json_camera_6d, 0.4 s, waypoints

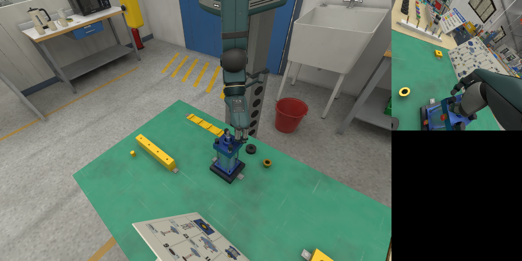R 142 21 599, 11 68 72, -4 73 -68, 8, tips 9 31 125, 22 62 125, 6 45 71. Base. Camera 645, -11 -68 -72
{"arm": {"position": [0.142, 0.021, 0.599], "rotation": [0.993, -0.049, -0.105, -0.036, 0.730, -0.682], "gripper": 0.008, "thumb": [0.009, 0.031, 0.125], "index": [0.022, 0.062, 0.125], "middle": [0.006, 0.045, 0.071]}, "base": [0.000, 0.000, 0.000]}

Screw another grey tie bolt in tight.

{"arm": {"position": [0.142, 0.021, 0.599], "rotation": [0.993, -0.049, -0.105, -0.036, 0.730, -0.682], "gripper": 0.000, "thumb": [0.010, 0.044, 0.124], "index": [0.023, 0.049, 0.123], "middle": [0.006, 0.045, 0.071]}, "base": [0.000, 0.000, 0.000]}
